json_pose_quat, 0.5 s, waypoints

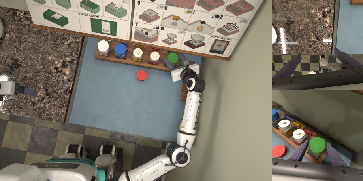R 662 -520 128, 67 24 -70, 33 -94 -1, 69. L 440 175 279, 0 0 -100, 0 -100 0, 128. Base. Camera 332 -328 1158, 15 0 -99, 2 -100 1
{"right": {"position": [0.662, -0.520, 0.128], "rotation": [0.069, -0.909, -0.155, -0.381], "gripper": 0.069}, "left": {"position": [0.440, 0.175, 0.279], "rotation": [0.000, 1.000, 0.000, 0.000], "gripper": 0.128}, "base": [0.000, 0.000, 0.000]}

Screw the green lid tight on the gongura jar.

{"right": {"position": [0.662, -0.518, 0.128], "rotation": [0.111, -0.883, -0.260, -0.374]}, "left": {"position": [0.439, 0.175, 0.279], "rotation": [-0.001, 1.000, 0.000, 0.000]}}
